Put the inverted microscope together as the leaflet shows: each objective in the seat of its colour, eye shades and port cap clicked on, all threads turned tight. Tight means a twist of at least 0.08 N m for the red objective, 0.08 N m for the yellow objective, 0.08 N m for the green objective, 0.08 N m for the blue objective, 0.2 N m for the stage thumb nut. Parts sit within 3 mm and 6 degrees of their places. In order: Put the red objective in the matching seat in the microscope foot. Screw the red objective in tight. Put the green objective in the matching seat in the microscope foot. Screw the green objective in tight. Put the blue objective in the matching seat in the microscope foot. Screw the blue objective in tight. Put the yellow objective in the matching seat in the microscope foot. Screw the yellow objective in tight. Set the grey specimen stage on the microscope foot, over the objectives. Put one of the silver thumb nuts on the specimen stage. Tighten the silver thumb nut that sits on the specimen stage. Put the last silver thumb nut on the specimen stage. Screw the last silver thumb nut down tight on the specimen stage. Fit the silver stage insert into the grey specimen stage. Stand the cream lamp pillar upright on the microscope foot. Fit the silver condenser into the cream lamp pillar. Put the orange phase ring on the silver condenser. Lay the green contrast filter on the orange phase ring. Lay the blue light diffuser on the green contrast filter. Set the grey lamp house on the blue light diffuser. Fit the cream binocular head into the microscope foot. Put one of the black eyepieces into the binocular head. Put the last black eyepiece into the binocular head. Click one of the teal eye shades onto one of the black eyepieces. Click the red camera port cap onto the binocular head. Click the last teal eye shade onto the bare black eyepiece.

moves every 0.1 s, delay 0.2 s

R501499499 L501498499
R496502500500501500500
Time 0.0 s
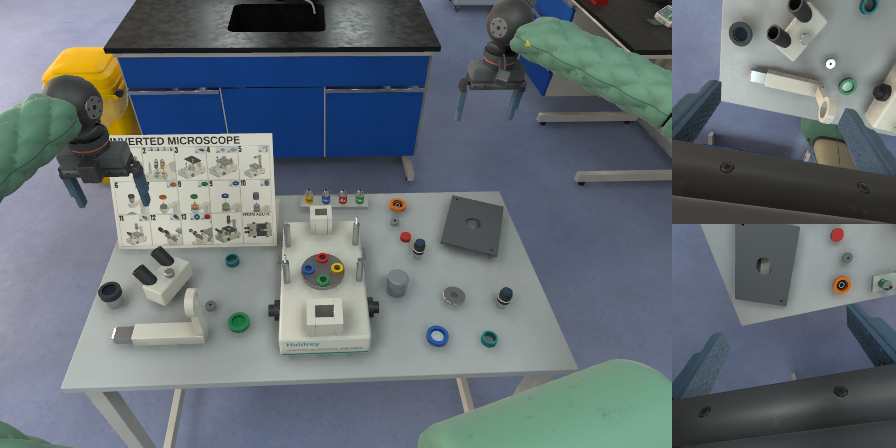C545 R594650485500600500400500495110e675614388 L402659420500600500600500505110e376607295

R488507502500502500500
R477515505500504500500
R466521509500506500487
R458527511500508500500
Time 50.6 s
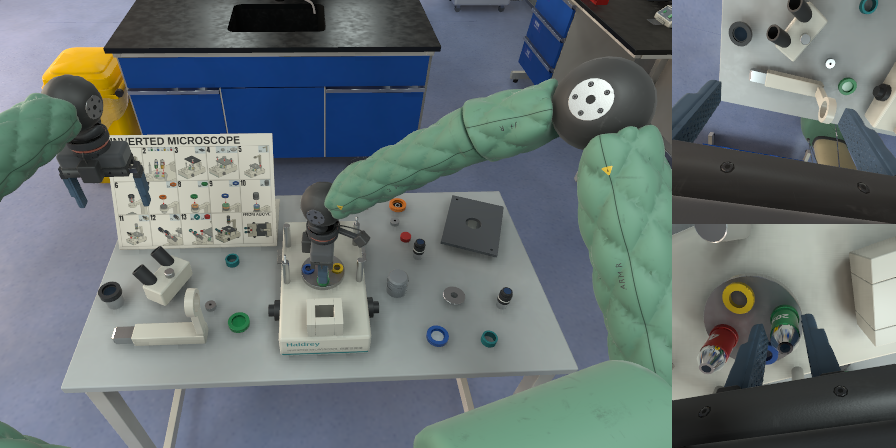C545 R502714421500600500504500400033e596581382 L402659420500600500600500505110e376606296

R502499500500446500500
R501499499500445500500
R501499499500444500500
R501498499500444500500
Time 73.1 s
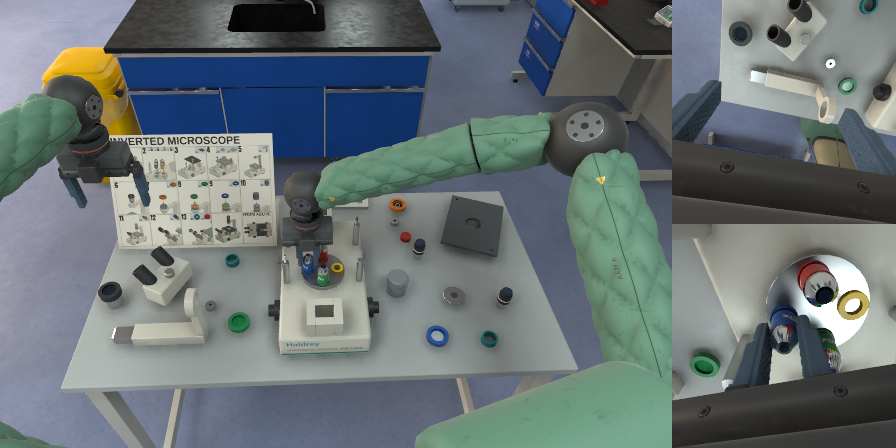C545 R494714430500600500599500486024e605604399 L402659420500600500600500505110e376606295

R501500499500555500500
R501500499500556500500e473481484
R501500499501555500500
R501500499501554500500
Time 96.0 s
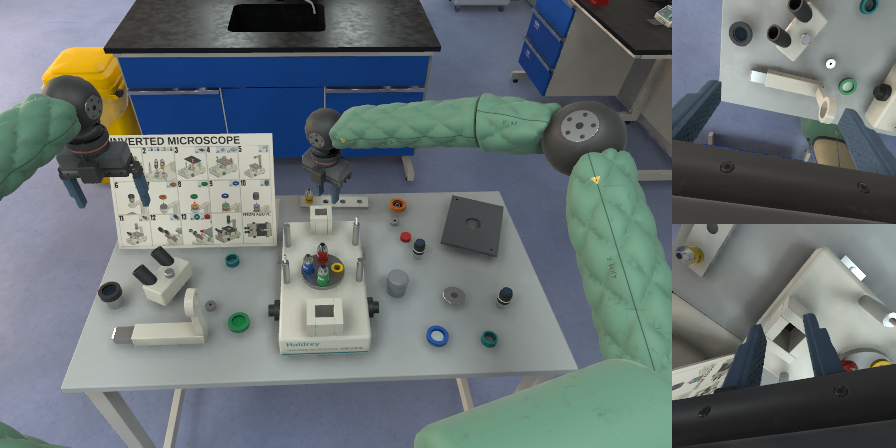C545 R504702478503599512586504449036e602613403 L402659420500600500600500505110e376606295

R477524546505484496500
R476523538504487497500
R481519527503491499500
R486516517503495499500e464547500
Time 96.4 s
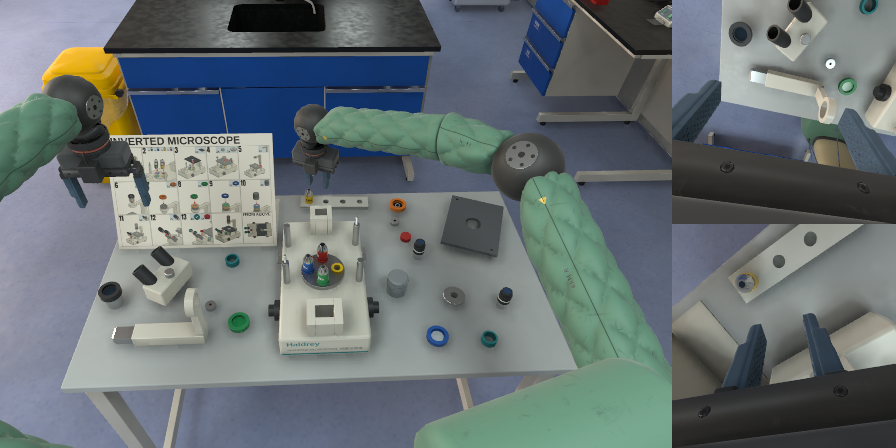C545 R496712500505598518596501471036e585632407 L402659420500600500600500505110e376606295

R493510509502497500500e475538500
R498504502501499500500e482526499
R501499500
hold
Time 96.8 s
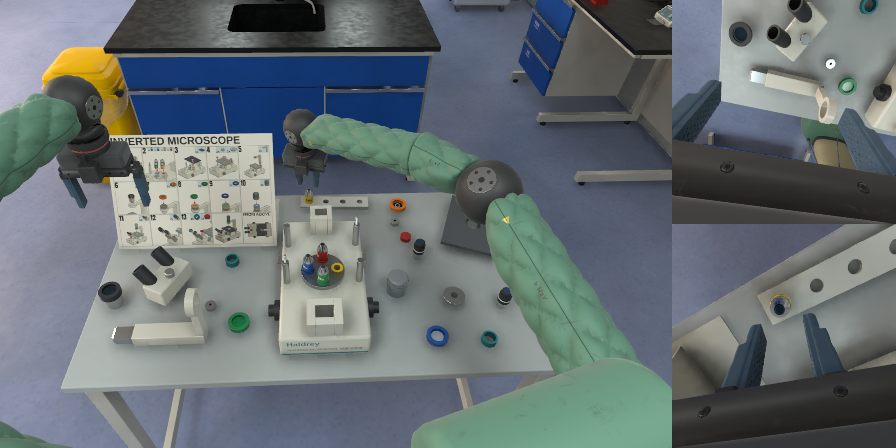C545 R491719507504598520598500478036e579642408 L402659420500600500600500505110e376606295

hold
R500508500
R500518502501499500500
R501525503
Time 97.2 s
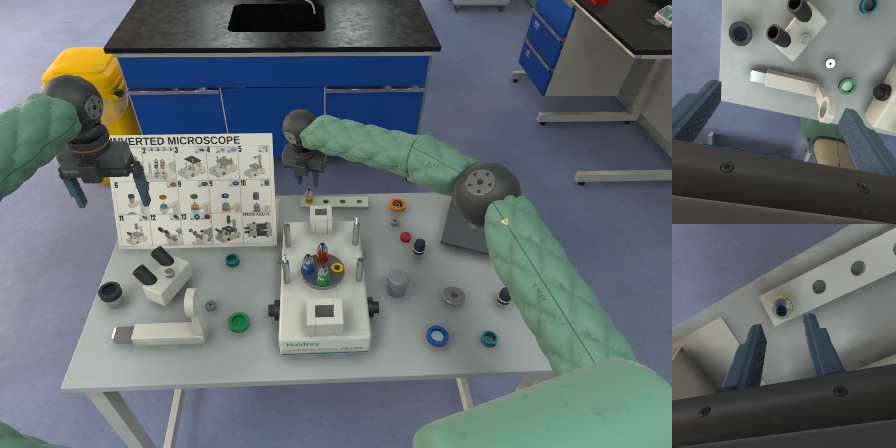C545 R491719507505598520598500478036e578642408 L402659420500600500600500505110e376606295

R502526504
R502523503
R502519502
R502510501
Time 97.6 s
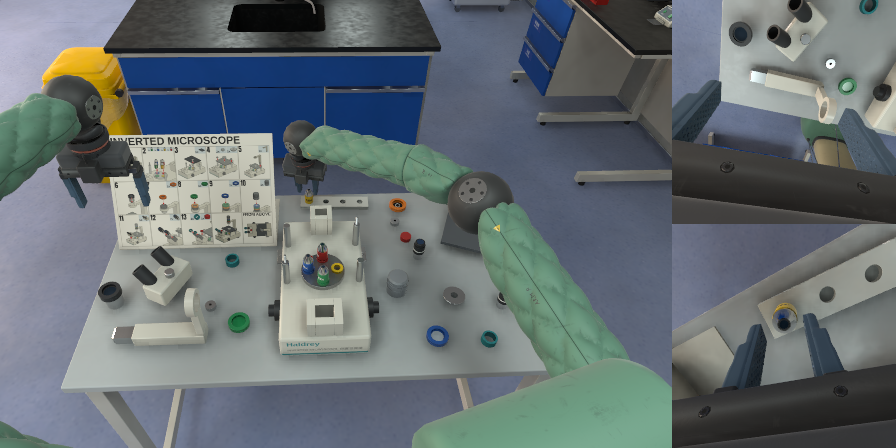C545 R491730509505598521598500479036e576650408 L402659420500600500600500505110e376606295

hold
R501498498
R501498498500500500477
hold
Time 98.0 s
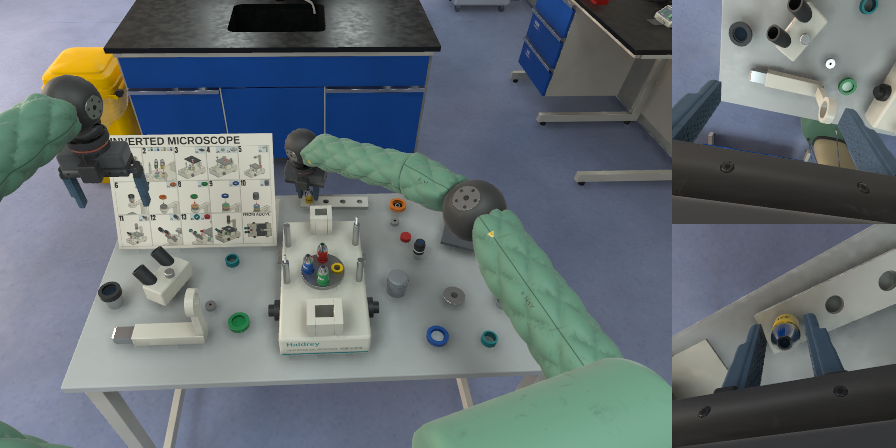C545 R491734510505598521598500479036e576652408 L402659420500600500600500505110e376606295

hold
R502499498
hold
hold
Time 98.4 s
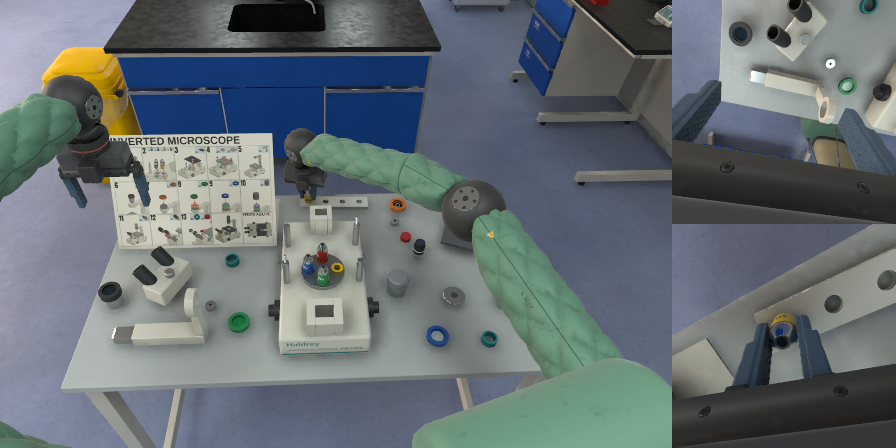C545 R491734510505598521598500479024e575652408 L402659420500600500600500505110e376606295

hold
R502489498
R502478497500498500500
R504464491499493500500
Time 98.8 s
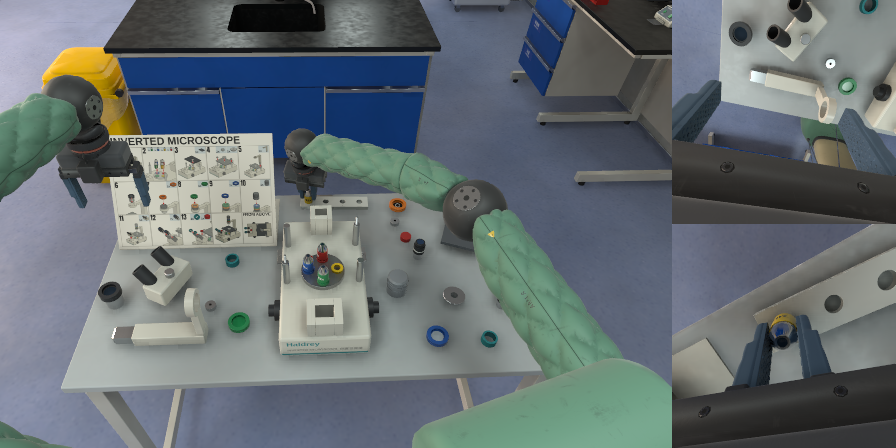C545 R491733510505598521598500479024e576652408 L402659420500600500600500505110e376606295

R506456481498486500500
R510452470497479499500
R512453460496473499500
R514458453496468499500
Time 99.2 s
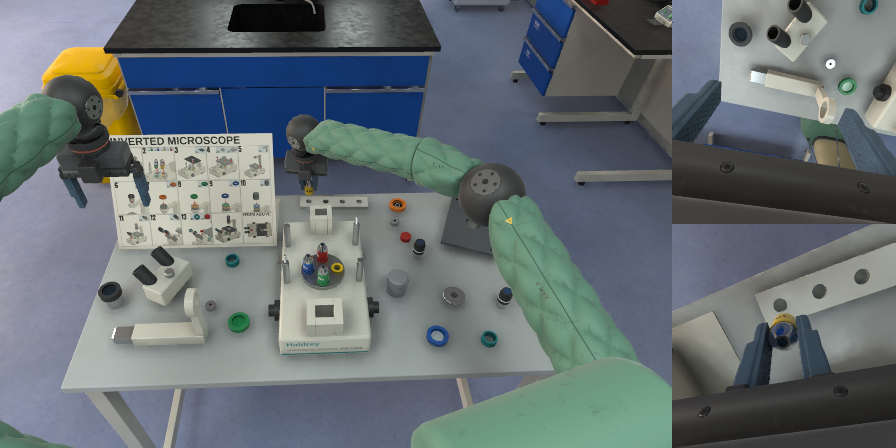C545 R492717503502598519600499497024e586638409 L402659420500600500600500505110e376606295

R514464450496465499500
R515469448496463500500e538482500
R515473446497461501500
R516478444497460501500
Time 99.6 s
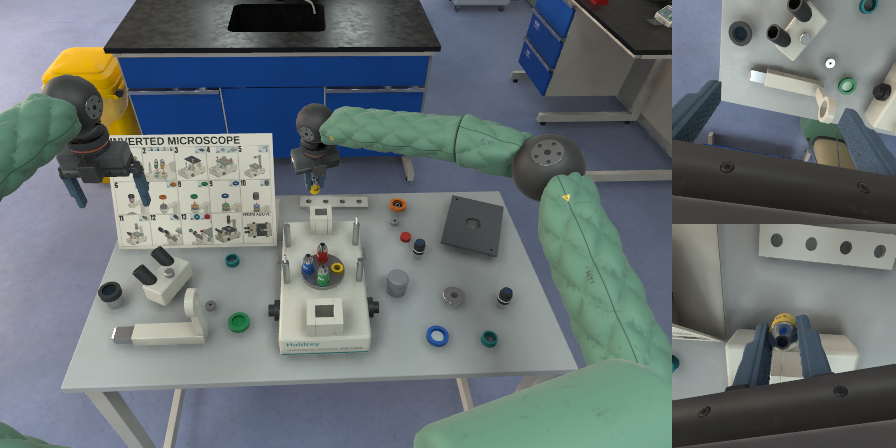C545 R497702483495599514590498544024e607624408 L402659420500600500600500505110e376606295

R516482442498461501500
R516487441499462502500
R517492438500462503500
R517501440500465503500e533511501
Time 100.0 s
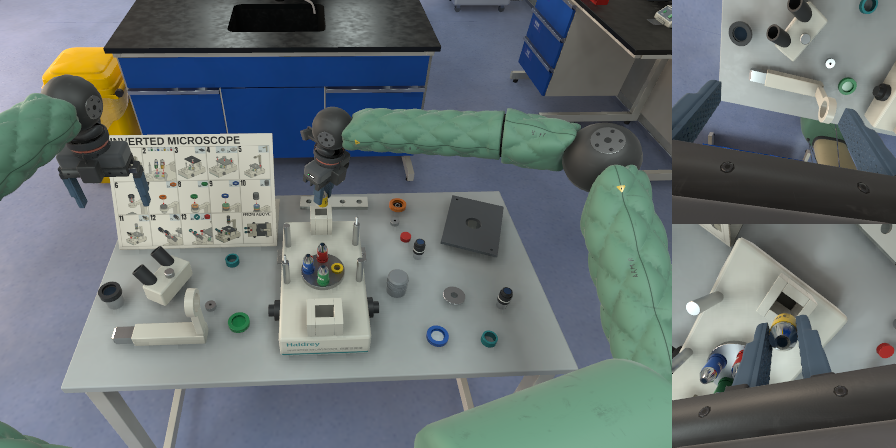C545 R503695459487599508552500585024e626620406 L402659420500600500600500505110e376606295

R517510442500468503500e530514501
R515519450500474503500
R511525462500481503500
R507525477500487502500
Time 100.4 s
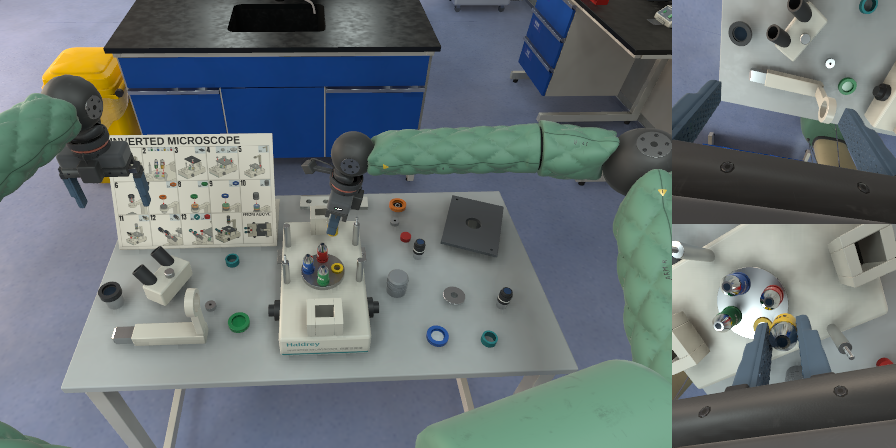C545 R509698436480598502509500600024e641623405 L402659420500600500600500505110e376606295

R503520488500492501500
R502510495
R501502498
hold
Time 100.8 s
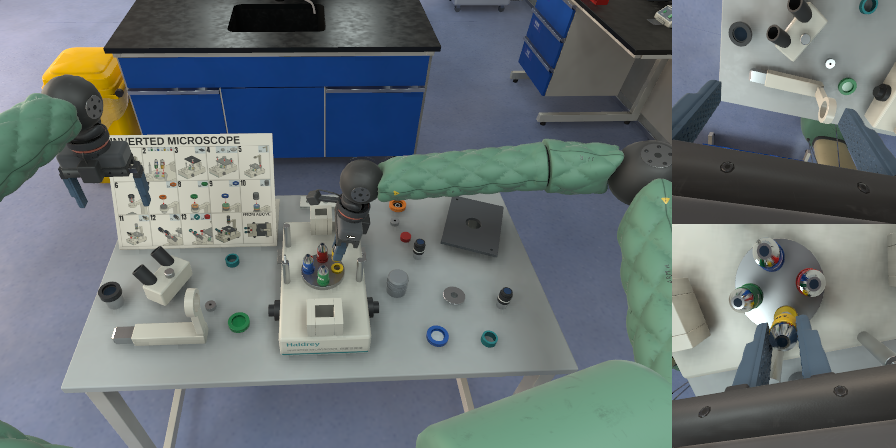C545 R510707430479598499496500600024e644629406 L402659420500600500600500505110e376606295

hold
hold
R502501500
R502503499
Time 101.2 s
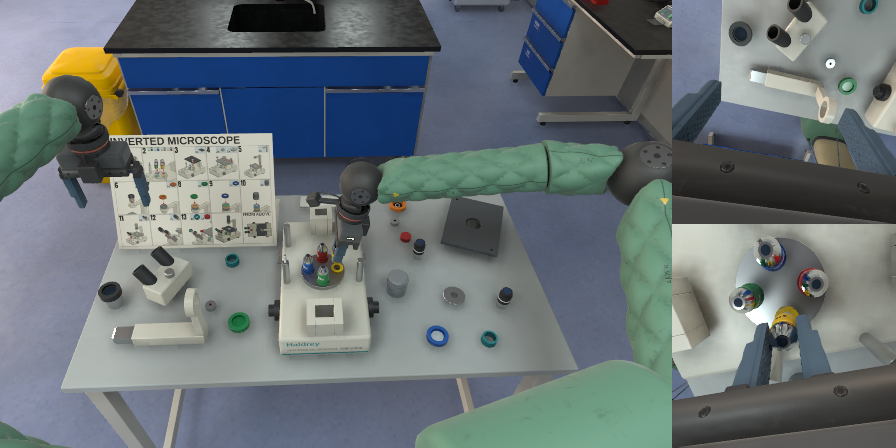C545 R510707430479598500497500600024e644629406 L402659420500600500600500505110e376606295

R501504499500499500500
R501504499
R501504499
R502504499
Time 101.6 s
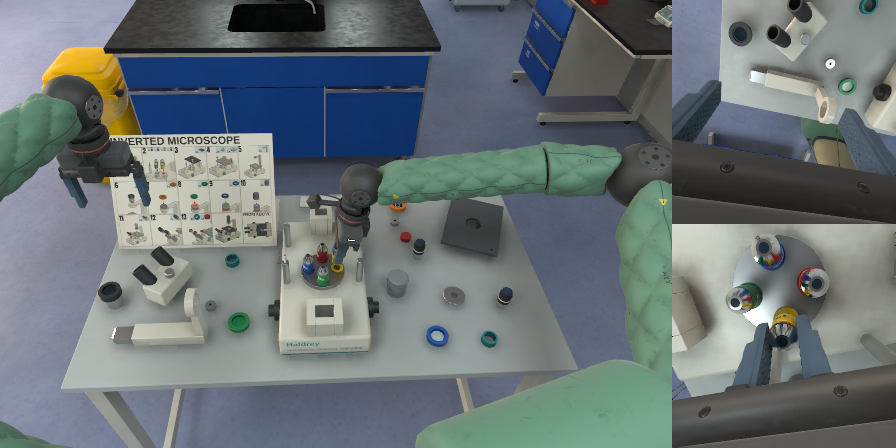C545 R510709430479598499496500600024e644630407 L402659420500600500600500505110e376606295

R501504499
R501504499
R501504499
R501504499
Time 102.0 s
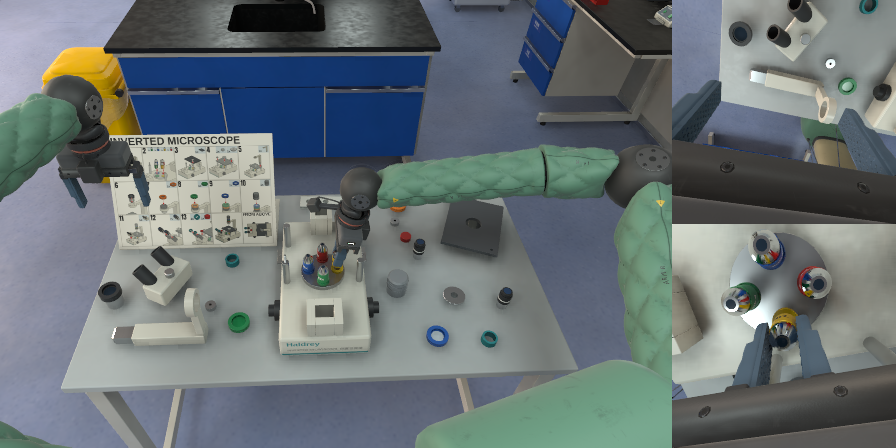C545 R510712430479598499496500600024e644631407 L402659420500600500600500505110e376606295

R501504499
R501503499e493503502
R502501499e493502502
Re494503502
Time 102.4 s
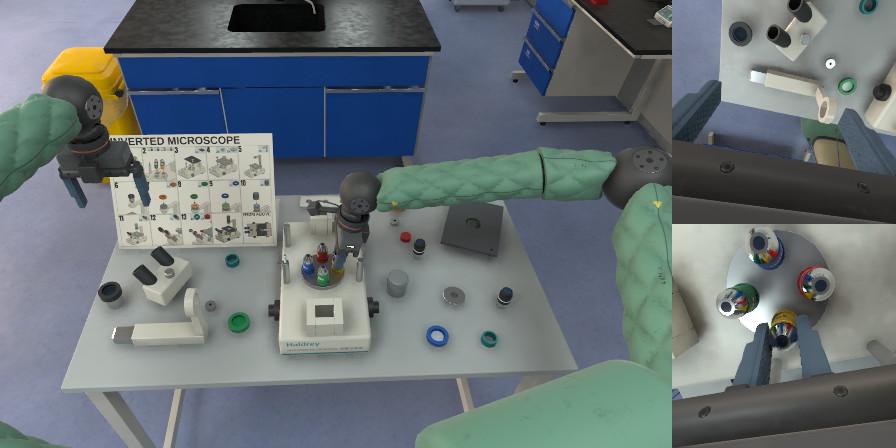C545 R510714430479598499496500600024e644632407 L402659420500600500600500505110e376606295

hold
hold
R501498499
hold
hold
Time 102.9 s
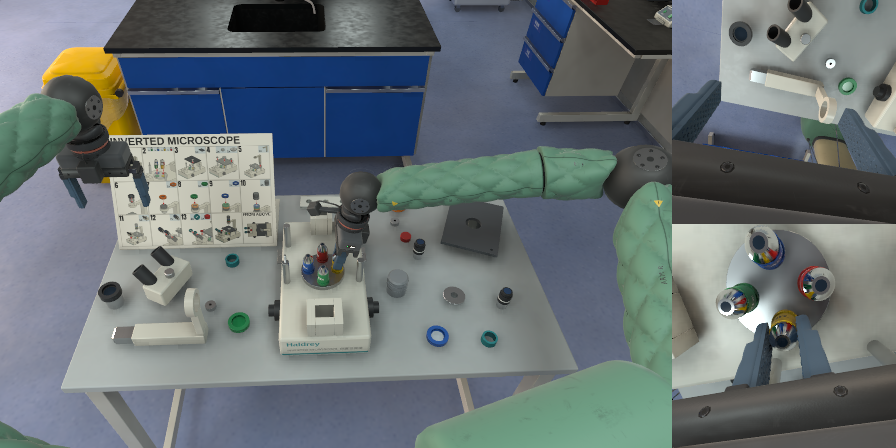C545 R510714430479598499496500600024e643631407 L402659420500600500600500505110e376606295

hold
R501499499500500500511
hold
hold
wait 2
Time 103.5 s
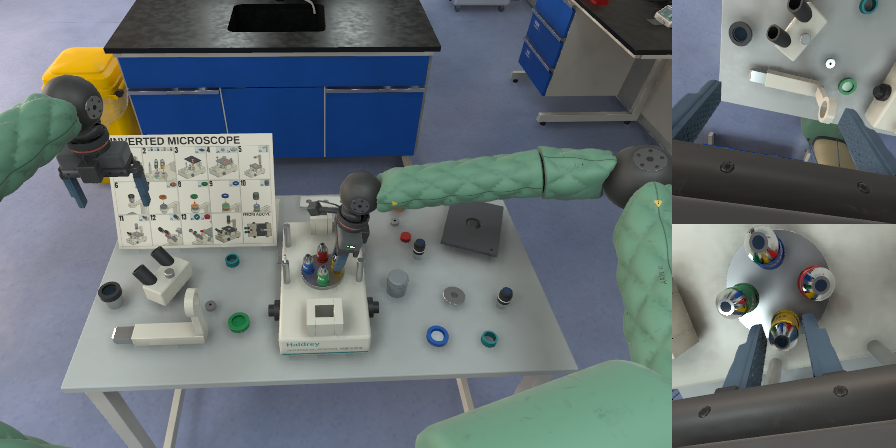C545 R510714430479598499496500600035e643631407 L402659420500600500600500505110e376606295

R502499499501500497500
R502499499501500494500
R501498499501500490500
R502498499501500488500
R502498499501500489500
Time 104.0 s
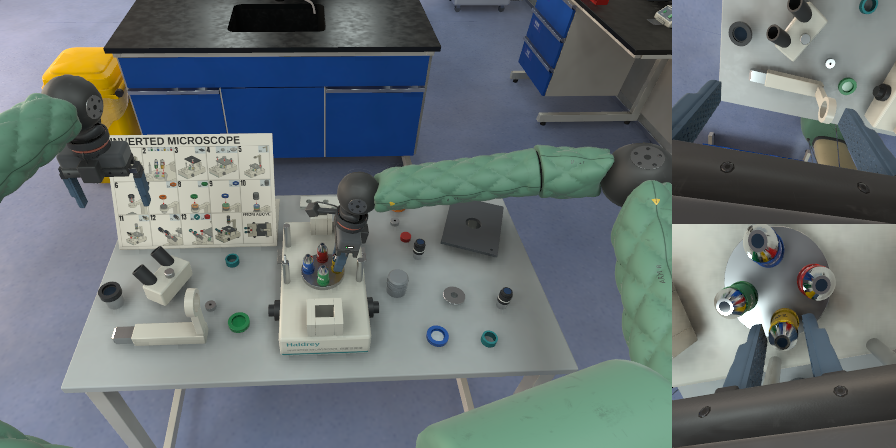C545 R510714430485599500496500600035e639629407 L402659420500600500600500505110e376606295

R502497499501500492500
R502498499501500495500
hold
hold
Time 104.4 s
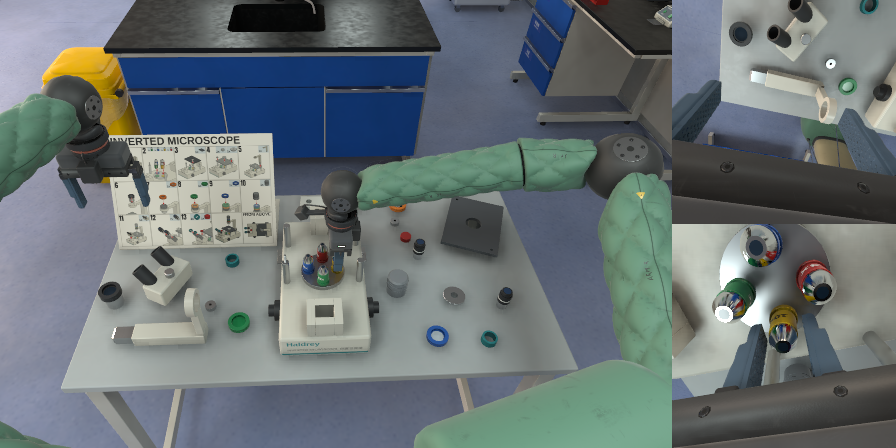C545 R510714430499600500495500600035e632625407 L402659420500600500600500505110e376606295

R501498499500500500478
hold
hold
hold
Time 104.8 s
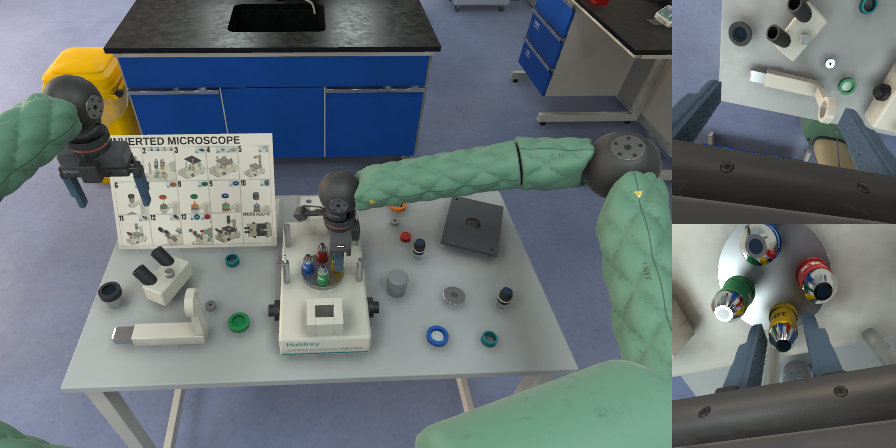C545 R511714430500600501496499600035e631624407 L402659420500600500600500505110e376606295

hold
hold
R501499499500513500500
R501499499500527500500e491495499
R500499499500540500500
